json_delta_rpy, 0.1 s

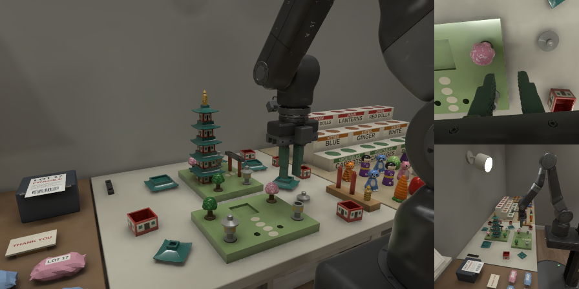R 401 -30 97, 0 1 -100, 0 -100 -1, 27. Base. Camera -72 392 333, 86 -43 -26, -45 -89 -2

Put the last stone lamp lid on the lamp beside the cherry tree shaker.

{"arm": {"position": {"x": 5.3, "y": -16.6, "z": -8.3}}}
